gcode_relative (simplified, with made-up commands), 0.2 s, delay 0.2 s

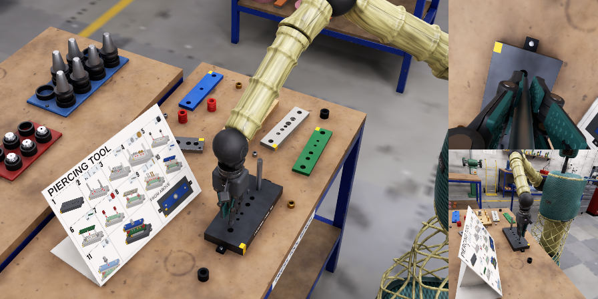R 754 152 110, -1 0 -100, 92 -38 0, 12. Base. Camera 651 1276 1387, 8 -73 -68, -99 -10 0

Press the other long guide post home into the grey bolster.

G91 G1 X-0.5 Y0.2 Z-2.9 A0.0 B0.0 C0.0 S0.0
